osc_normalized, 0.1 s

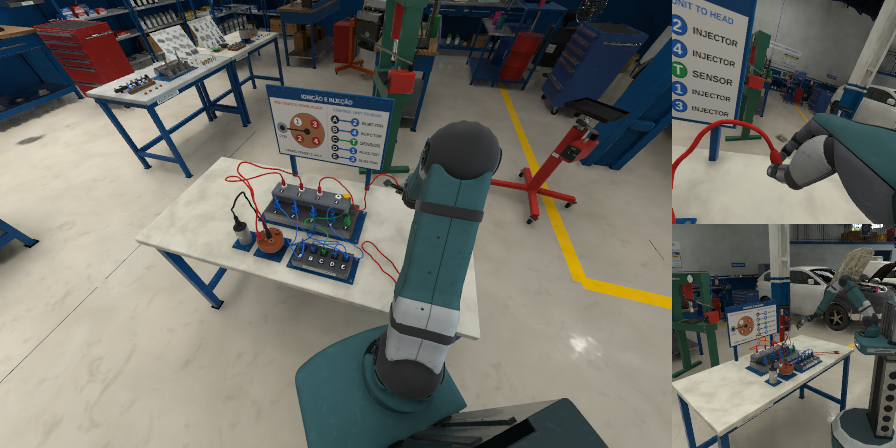R 596 -322 1008, 53 4 -85, 47 -84 26, 2, tips 19 36 124, 16 60 126, 7 45 63. Base. Head -19 49. Camera 13 147 1622, 62 -22 -76, -33 -94 0

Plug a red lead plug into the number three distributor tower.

[-0.045, 0.058, 0.016, 0.077, -0.072, -0.045, 1.00, -0.006, -0.007, 0.006, -0.004, 0.007, 0.006, 0.000, 0.000, 0.000, 0.000, 0.000, 0.000, 0.000, 0.000]
